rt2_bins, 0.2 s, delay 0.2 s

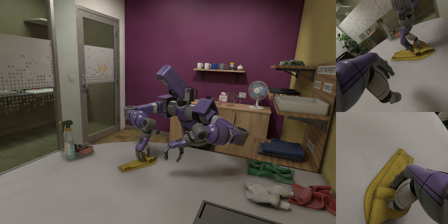R 498 17 30, -34 6 -94, 93 -14 -35, 19, tips 15 29 124, 21 64 125, 4 63 125, -12 63 122. L 517 253 114, 10 -15 -98, -54 83 -18, 47, tips 15 -16 125, 21 -78 126, 4 -78 126, -12 -79 121. Base. Camera 1330 910 617, -74 -64 -22, -66 75 4

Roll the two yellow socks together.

0 131 128 128 126 112 128 191 128 127 128 128 130 128 128 129 128 128 130 128 128 128 128 128 128 128 132 128 128 128 128 128 128 128 128 128 128 128 128 128 128 128
